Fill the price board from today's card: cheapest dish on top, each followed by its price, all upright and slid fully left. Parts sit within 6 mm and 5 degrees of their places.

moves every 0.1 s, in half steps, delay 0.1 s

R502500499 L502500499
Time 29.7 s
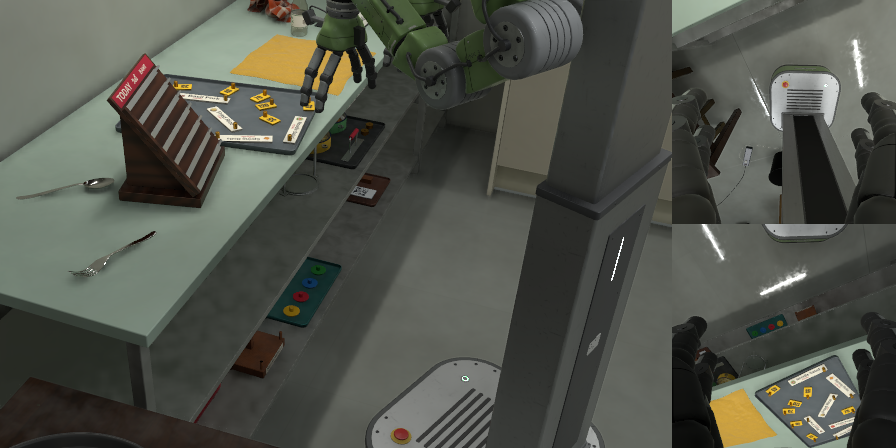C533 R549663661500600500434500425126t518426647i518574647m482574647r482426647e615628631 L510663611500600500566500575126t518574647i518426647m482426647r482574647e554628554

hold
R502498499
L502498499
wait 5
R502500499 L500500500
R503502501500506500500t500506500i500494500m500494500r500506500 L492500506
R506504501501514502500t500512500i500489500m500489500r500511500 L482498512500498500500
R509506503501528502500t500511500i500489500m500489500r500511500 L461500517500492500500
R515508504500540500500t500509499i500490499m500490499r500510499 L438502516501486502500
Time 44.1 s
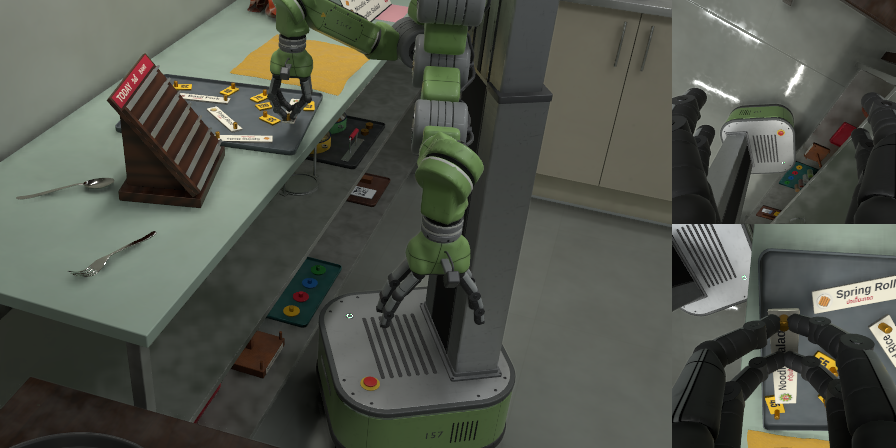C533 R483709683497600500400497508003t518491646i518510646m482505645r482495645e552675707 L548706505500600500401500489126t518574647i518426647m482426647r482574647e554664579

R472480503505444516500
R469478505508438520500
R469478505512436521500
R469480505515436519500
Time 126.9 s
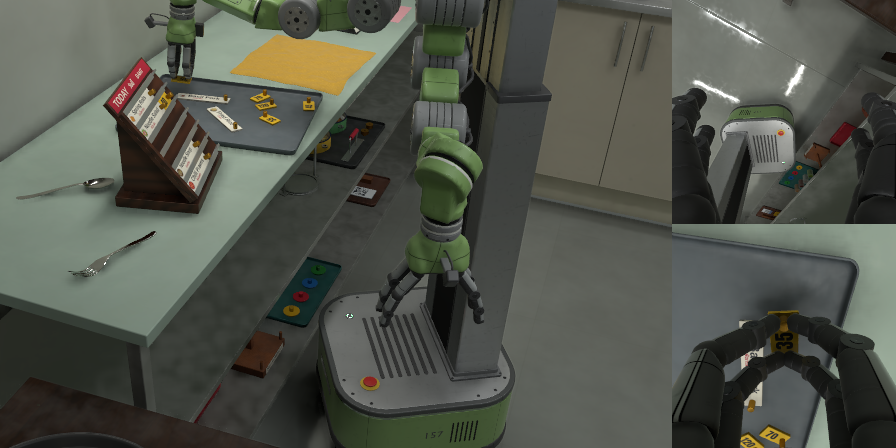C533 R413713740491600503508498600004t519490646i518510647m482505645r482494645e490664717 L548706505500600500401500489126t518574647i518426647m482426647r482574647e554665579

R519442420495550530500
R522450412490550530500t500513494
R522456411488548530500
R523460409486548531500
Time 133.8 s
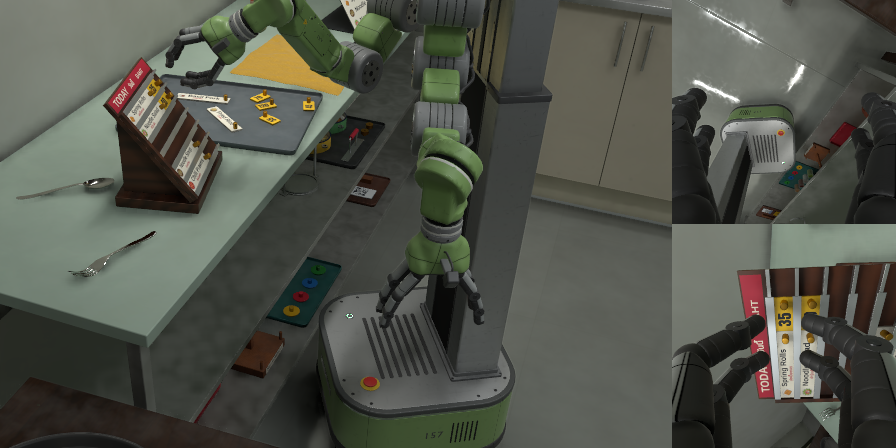C533 R431669644422561510561579492029t519477646i518523647m482522646r482478646e519681682 L548706505500600500401500489126t518574647i518426647m482426647r482574647e554665579

B492499477
B486498460
B481498447
B478497438
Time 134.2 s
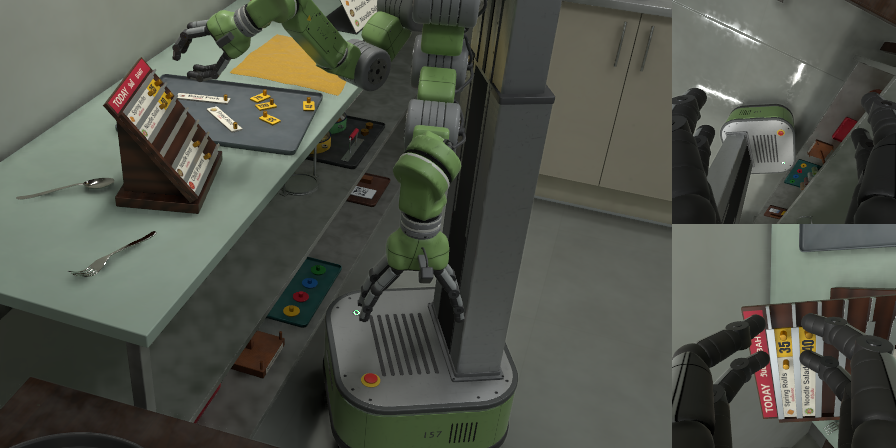C533 R434670657423561517560579487029t519477646i518523647m482522646r482478646e524681686 L538706508500600500400500498126t518574647i518426647m482426647r482574647e552665581

B477497434
B477497433
B479498438
B483498447
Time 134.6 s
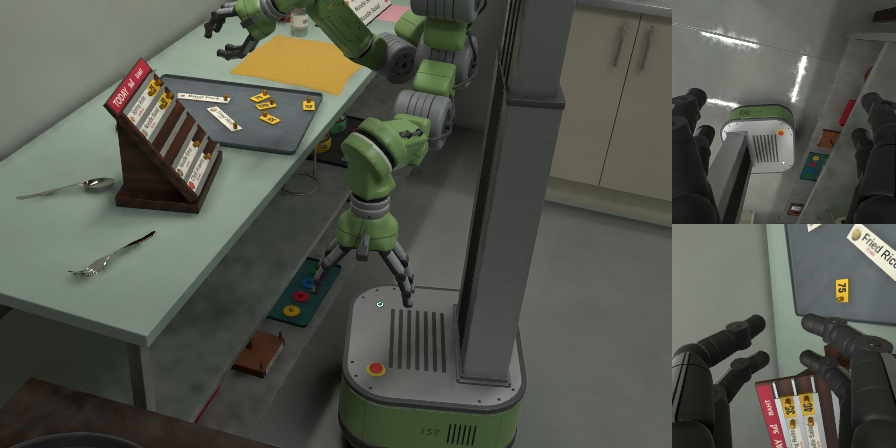C533 R449669690428561533556579474029t519477646i518523647m482522646r482478646e544681698 L517706521500600500402500520126t518574647i518426647m482426647r482574647e545665590

B487498460
B492499476
R500500502
hold
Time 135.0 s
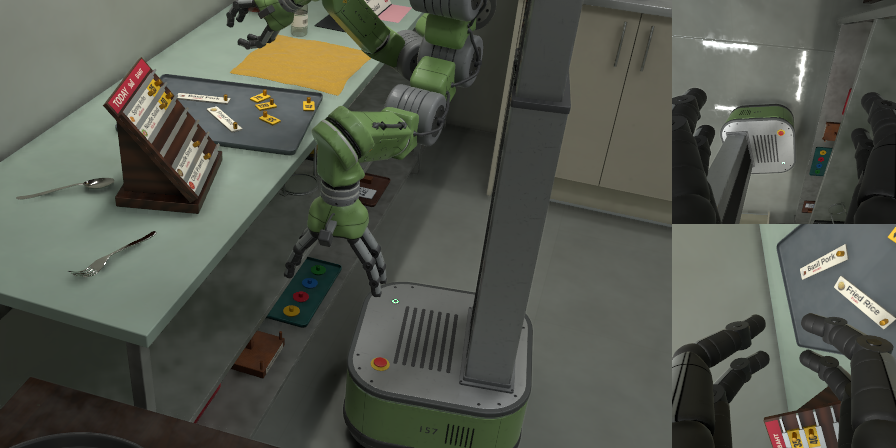C533 R456669700431561539553579470029t519477646i518523647m482522646r482478646e551681701 L510706527500600500404500528126t518574647i518426647m482426647r482574647e544665593

hold
hold
hold
hold
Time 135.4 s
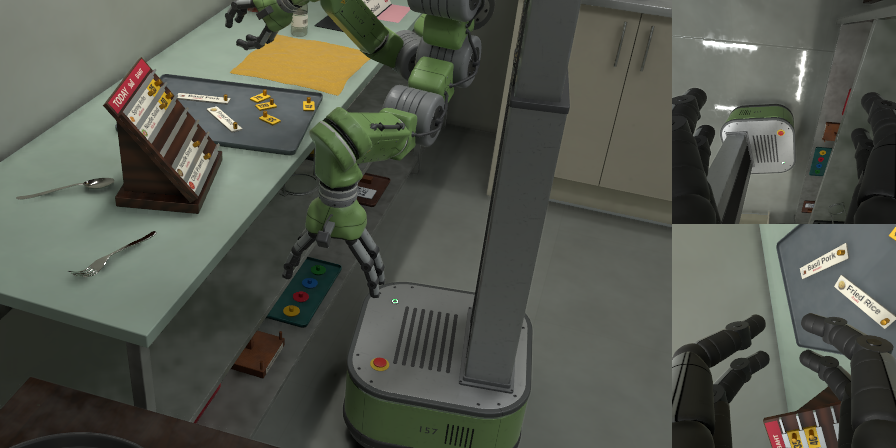C533 R455669700431561539553579470029t519477646i518523647m482522646r482478646e551681701 L510706527500600500404500528126t518574647i518426647m482426647r482574647e544665593

hold
hold
hold
R500506500492506501500
R500512500482512499500
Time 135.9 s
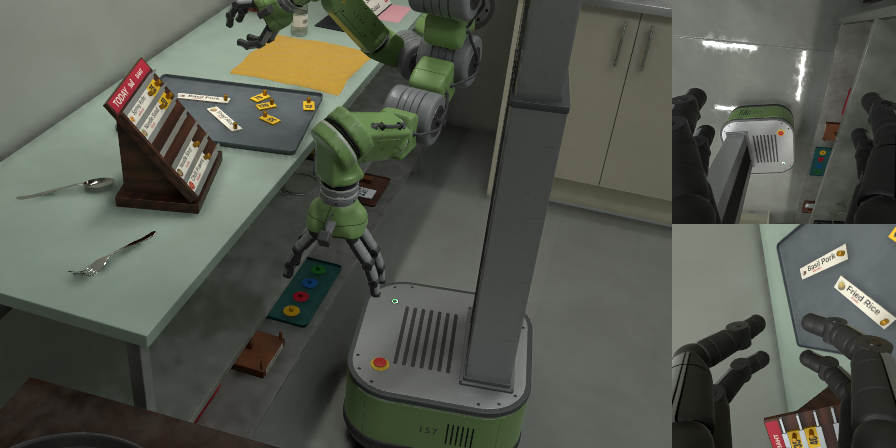C533 R455669700431561539553579470029t519477646i518523647m482522646r482478646e551681701 L510706527500600500404500528126t518574647i518426647m482426647r482574647e544665593

R498522500470522500500
R496532500460532499500
R494540498454540498500
R494542496450546496500
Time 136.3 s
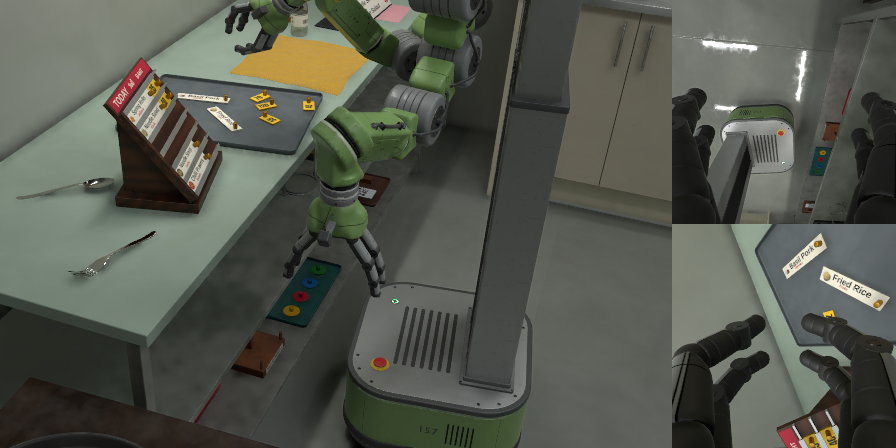C533 R454675700438569536547570446029t519477646i518523647m482522646r482478646e548680701 L510706527500600500404500528126t518574647i518426647m482426647r482574647e544665593

R494544496450548496500
R494544496454550496500
R492544499455554494500
R492544499457554491500
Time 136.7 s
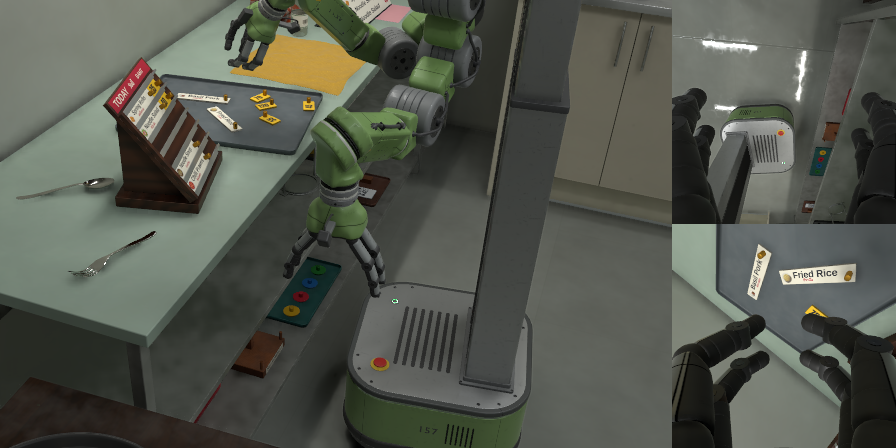C533 R453686698454584527517538409029t519477646i518523647m482522646r482478646e539679701 L510706527500600500404500528126t518574647i518426647m482426647r482574647e544665593

R494544496459556489500
R494544496463558489500
R492544499467560487500
R492546499469560484500
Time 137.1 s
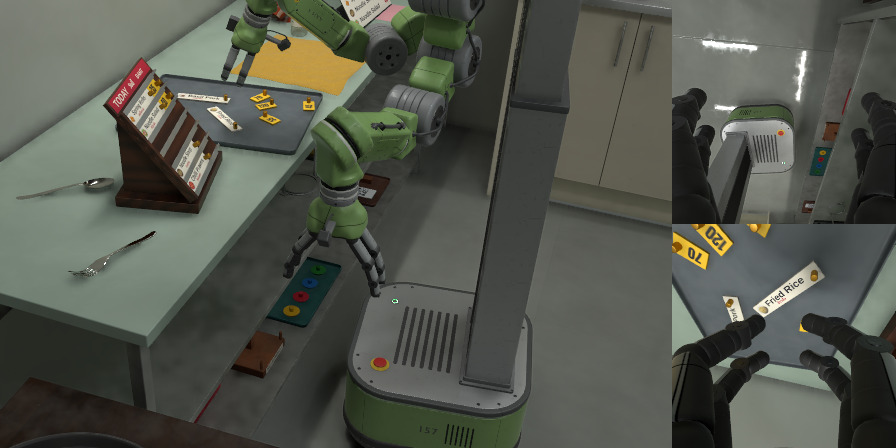C533 R451695697469593518482513403029t519477646i518523647m482522646r482478646e534678702 L510706527500600500404500528126t518574647i518426647m482426647r482574647e544665593

R494546496471562484500
R494544498475562484500
R494542496478560482500
R494538498483554483500
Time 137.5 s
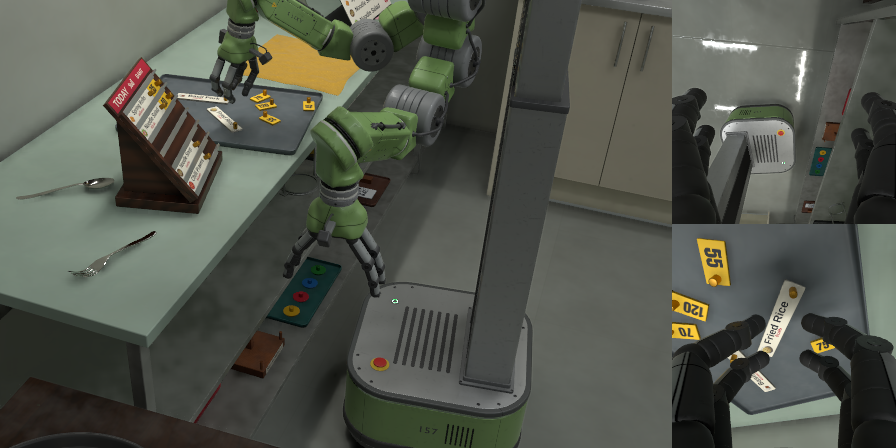C533 R450706696487599508440499420029t519477646i518523647m482522646r482478646e527676704 L510706527500600500404500528126t518574647i518426647m482426647r482574647e544665593

R496528498487540487500
R498516500493526491500
R500506500496512496500
hold
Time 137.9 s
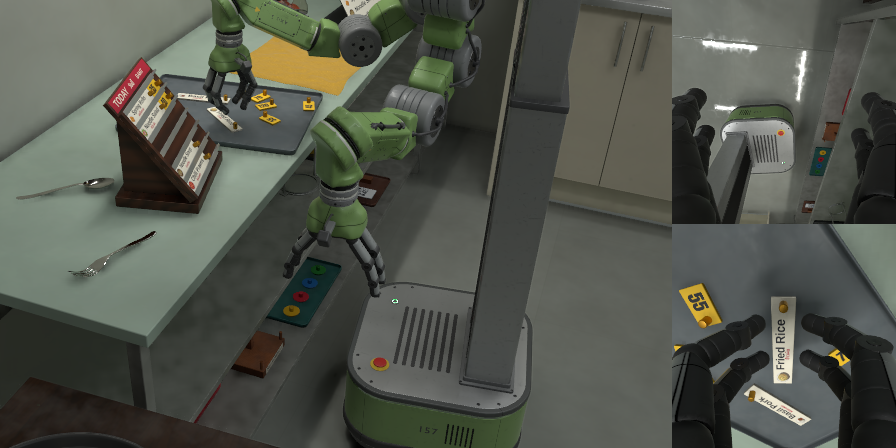C533 R448713695500600501418500443029t519477646i518523647m482522646r482478646e521674705 L510706527500600500404500528126t518574647i518426647m482426647r482574647e544665593

R504498502
hold
R502502502t500502500i500497500m500498500r500502500
R502512502t500504500i500495500m500496500r500504500
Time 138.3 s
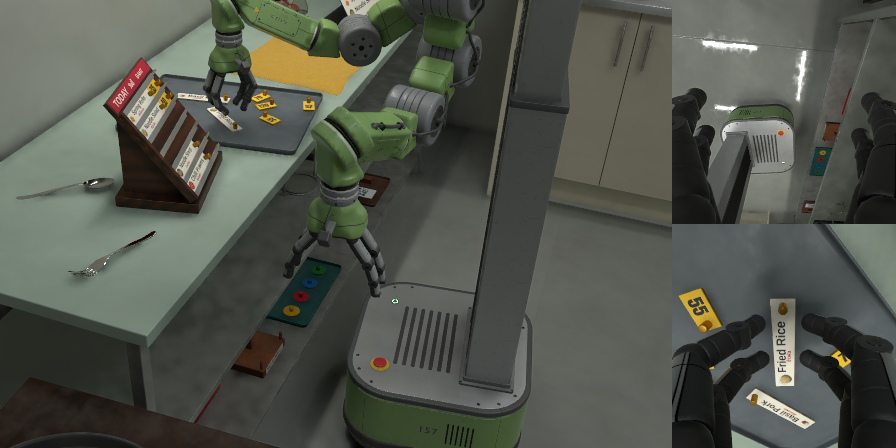C533 R449713695500600500417500445029t519477646i518523647m482522646r482478646e521674705 L510706527500600500404500528126t518574647i518426647m482426647r482574647e544665593

R504522502t500504500i500495500m500496500
R504528504502500500500t500504500i500494499m500496500r500504500
R504530504t500504500i500494499m500496500r500504500
R504526502t500504500i500495500m500496500r500504500
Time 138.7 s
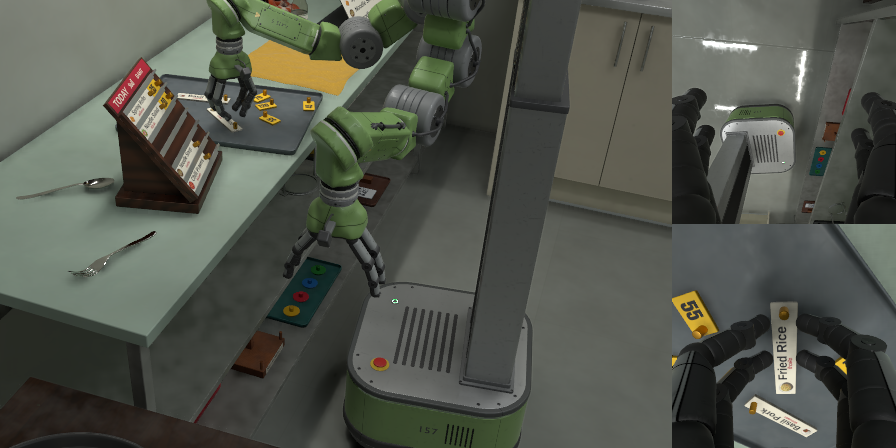C533 R449718695500600500417500444020t519482646i518518647m482518646r482482646e522676705 L510706527500600500404500528126t518574647i518426647m482426647r482574647e544665593

R502518500t500504500i500496500m500496500r500504500
R502508500t500504500i500496500m500496500r500504500
Rt500504500i500495500m500496500r500504500
Rt500504500m500496500r500504500
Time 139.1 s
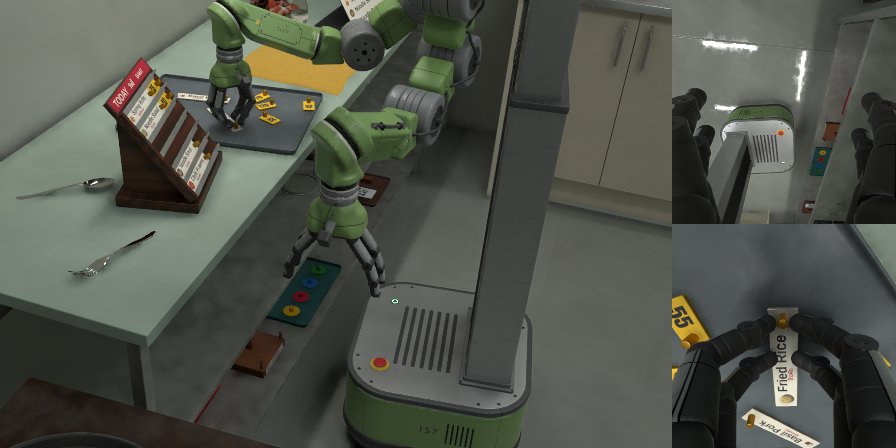C533 R449722695500600501417501444009t519487646i518512646m482514646r482486646e523677705 L510706527500600500404500528126t518574647i518426647m482426647r482574647e544665593

Rt500499500i500501500m500496500r500504500
Rm500496500r500504500
Rm500495500r500504500
Rm500495500r500504500
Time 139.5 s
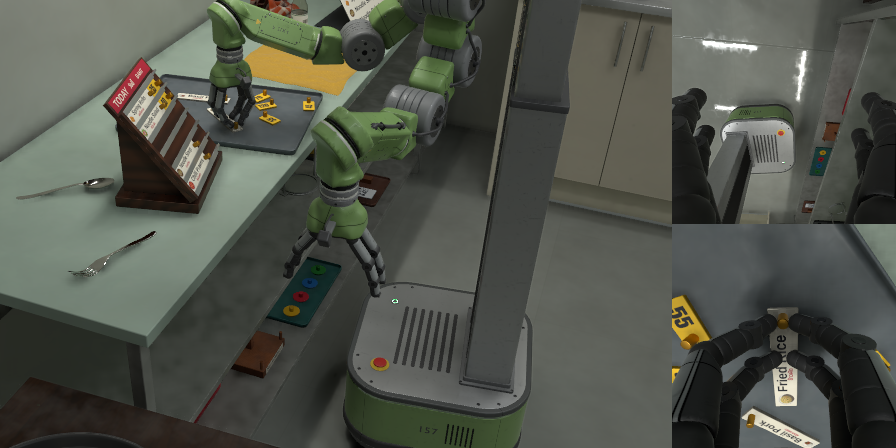C533 R449722695500600501417501444009t519487647i518512647m482508646r482492646e523677705 L510706527500600500404500528126t518574647i518426647m482426647r482574647e544665593

Rt500503499i500496499m500498499r500502499
Rt500507498i500491497m500493497r500507497
Rt500505500i500495500m500497500r500503500
Rt500502499i500496498m500495498r500504498
Rt500505498i500491496m500490496r500509496
R502498502t500509495i500485492m500485492r500515492
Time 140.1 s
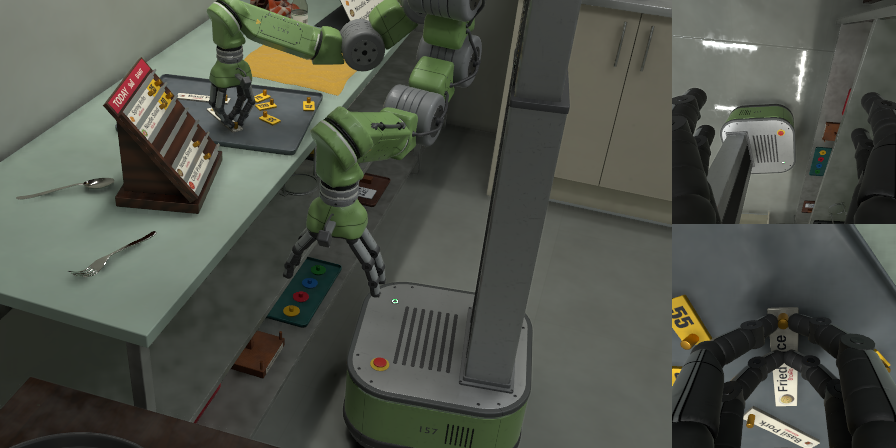C533 R449722695500600501417501444007t519488647i518511647m482506647r482493647e523677705 L510706527500600500404500528126t518574647i518426647m482426647r482574647e544665593

R502490502t500515492i500478488m500478487r500522487
R502476502t500517491i500476487m500476485r500525485
R502460502m500475486r500525486
R502450502
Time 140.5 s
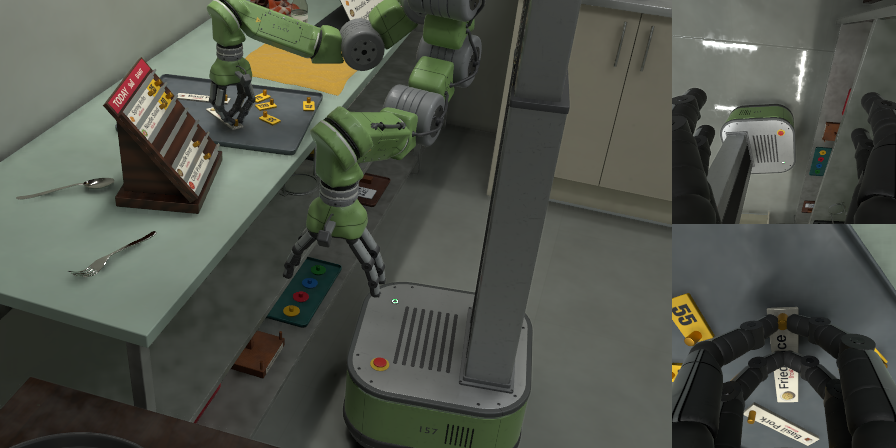C533 R449720695500600501417500444004t519489646i518510646m482505646r482494646e523677705 L510706527500600500404500528126t518574647i518426647m482426647r482574647e544665593

R502454502
R502466502
R502480502
hold
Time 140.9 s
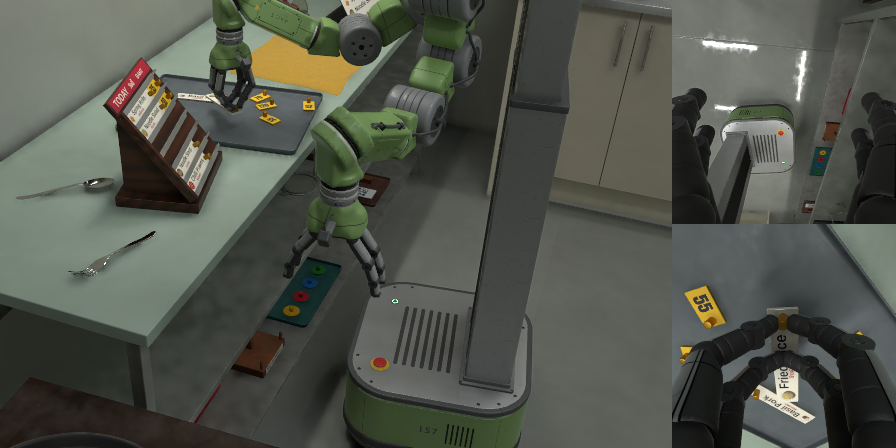C533 R449710695500600500417500444004t519489646i518510646m482504646r482494646e521674705 L510706527500600500404500528126t518574647i518426647m482426647r482574647e544665593

hold
hold
R502496500500494504500
R502492498501484508500
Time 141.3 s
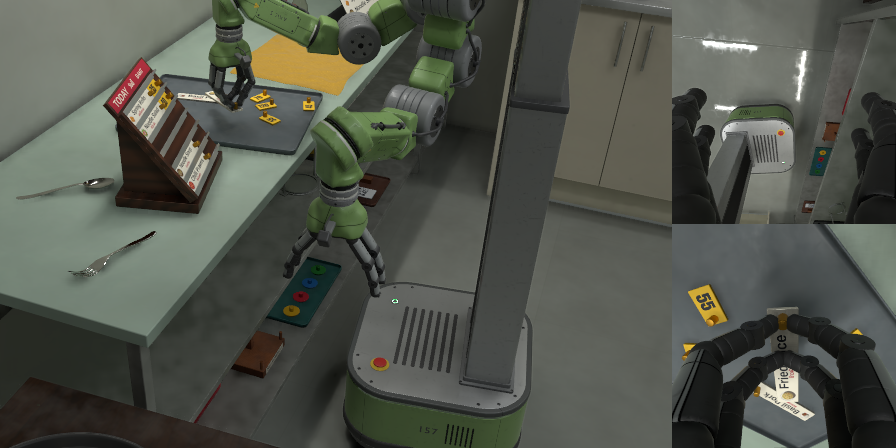C533 R449710695500600501417500444004t519489646i518510646m482504646r482494646e521673705 L510706527500600500404500528126t518574647i518426647m482426647r482574647e544665593

R502486494501466514500
R501480492504452520500
R501476492508444523500
R499476490510440525500
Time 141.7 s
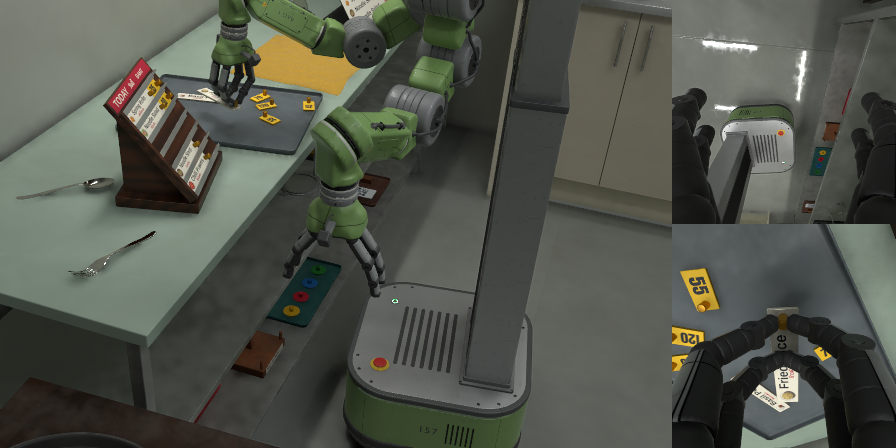C533 R448707694490599501433494426004t519489646i518510646m482504646r482494646e525676705 L510706527500600500404500528126t518574647i518426647m482426647r482574647e544665593

R499476490514438527500
R499474490518438527500
R501474490520440526500
R501474490522442526500
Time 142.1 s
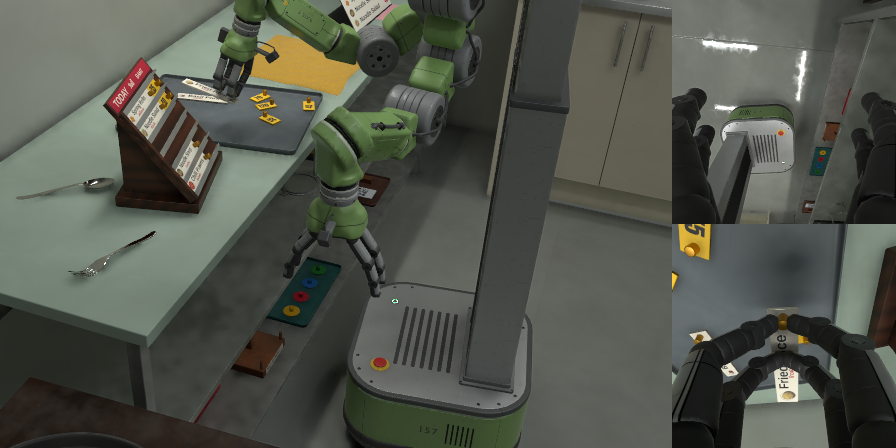C533 R447702692470595502475494403004t519489646i518510646m482504646r482494646e532680704 L510706527500600500404500528126t518574647i518426647m482426647r482574647e544665593

R501474490526442526500
R499474492530444526500
R499476490532446526500
R499476490534446525500
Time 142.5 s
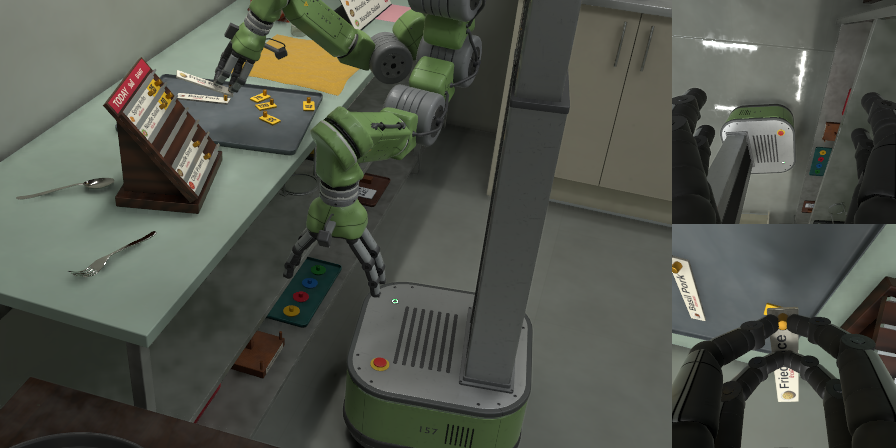C533 R446696689451587502518513403004t519489646i518510646m482504646r482494646e539684704 L510706527500600500404500528126t518574647i518426647m482426647r482574647e544665593

R497478490538448525500
R495478490542450527500
R493480489544454527500
R493480487546456524500
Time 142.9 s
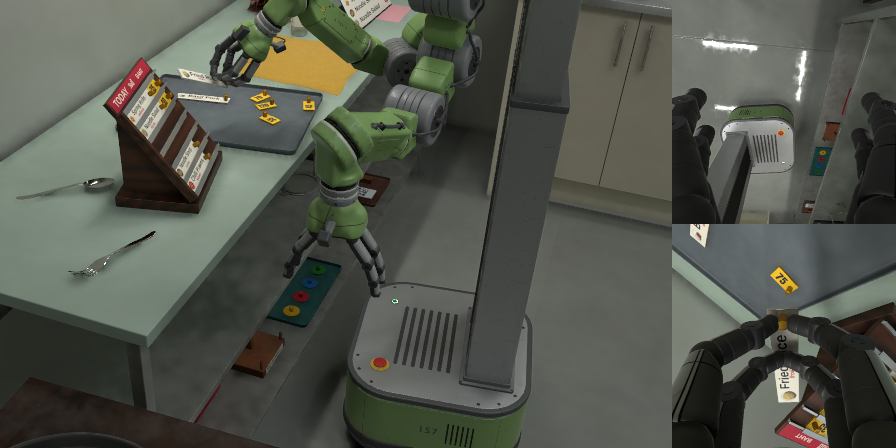C533 R445691687434575503549545425004t519489646i518510646m482504646r482494646e547687704 L510706527500600500404500528126t518574647i518426647m482426647r482574647e544665593

R491484487548460522500
R489486487548464520500
R489490487546468518500
R491492487541474517500
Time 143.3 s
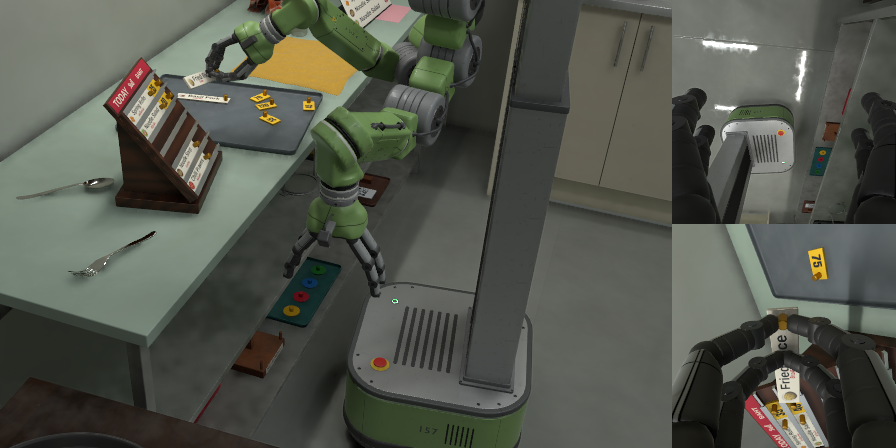C533 R442687684422562505556574464004t519489646i518510646m482504646r482494646e552689704 L510706527500600500404500528126t518574647i518426647m482426647r482574647e544665593

R495496492531482512500
R498496496521490506500
R500498498510496503500
R500498500
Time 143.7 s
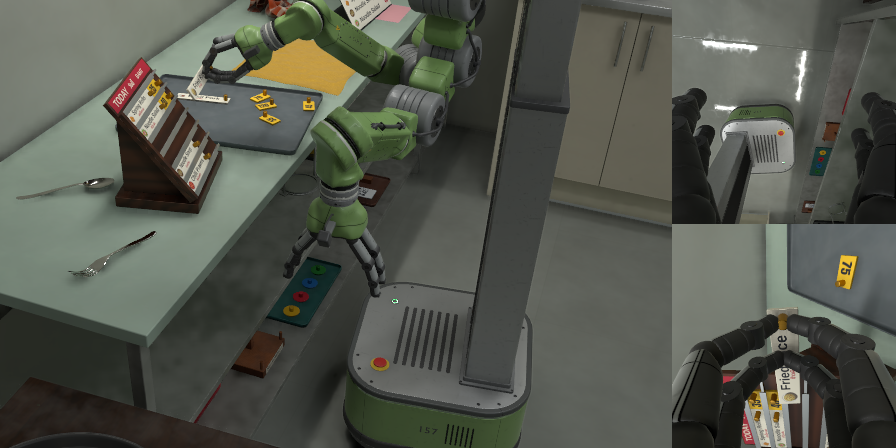C533 R440686681416553507553585492004t519489646i518510646m482504646r482494646e554690704 L510706527500600500404500528126t518574647i518426647m482426647r482574647e544665593

R502498502498500502500
R502498502
hold
R500500502
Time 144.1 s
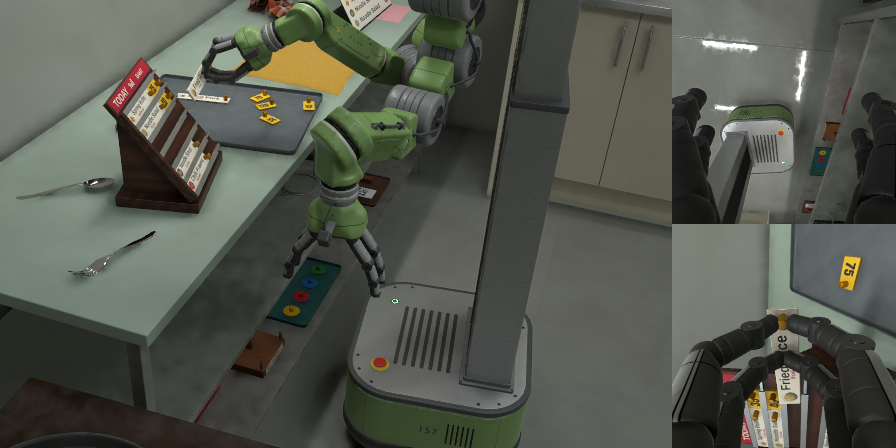C533 R440686681415552507552585493004t519489646i518510646m482504646r482494646e555690704 L510706527500600500404500528126t518574647i518426647m482426647r482574647e544665593

R494504502500502500500
R488508501500504500500
R486510499500504500500
R486510499498504500500
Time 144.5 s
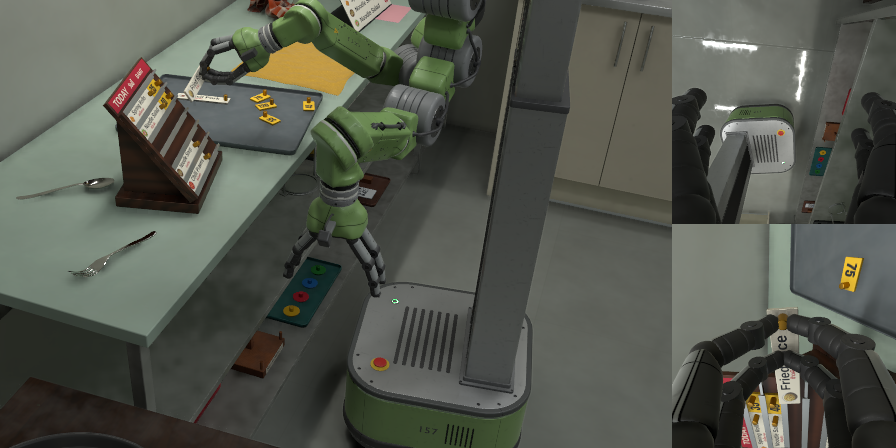C533 R438687681415552509552585492004t519489646i518510646m482504646r482494646e553690703 L510706527500600500404500528126t518574647i518426647m482426647r482574647e544665593

R486512501
R488512503
R494512500500500500500
R502510500500500498500
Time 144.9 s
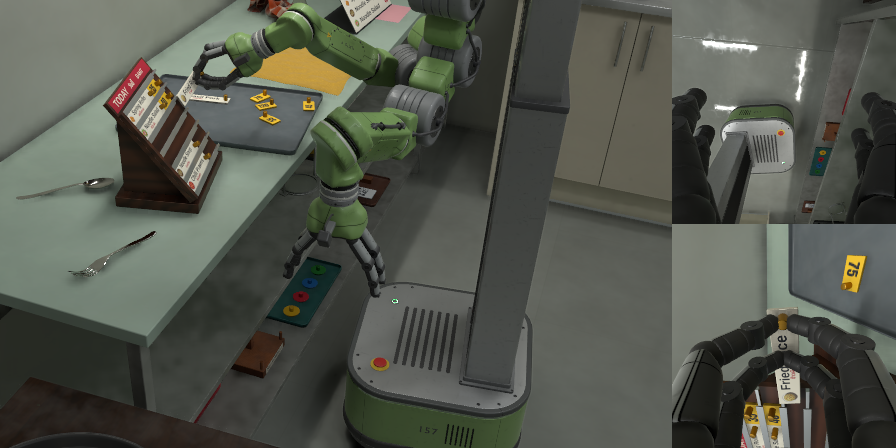C533 R434690681416553510552585491004t519489646i518510646m482504646r482494646e551690703 L510706527500600500404500528126t518574647i518426647m482426647r482574647e544665593

R506510500
R504508500500500498500
R500504498500500494500
R496500498497500490500
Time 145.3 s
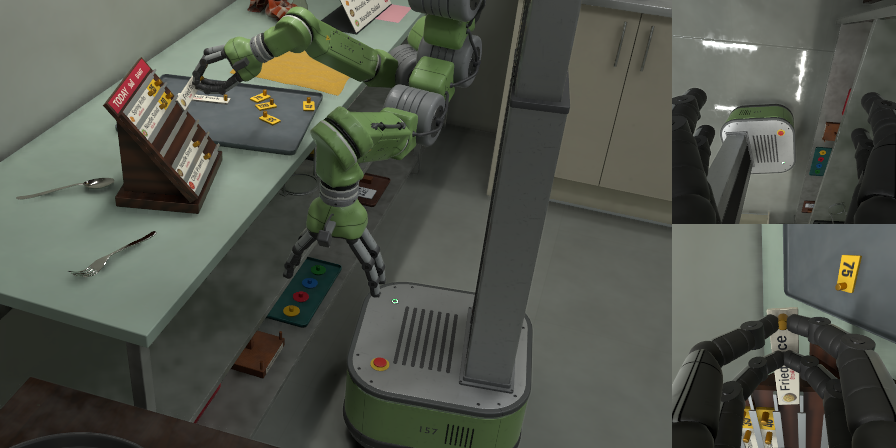C533 R435692681416554510553584491004t519489646i518510646m482504646r482494646e552690703 L510706527500600500404500528126t518574647i518426647m482426647r482574647e544665593

R494498498497500488500
R494496496499500488500
hold
hold
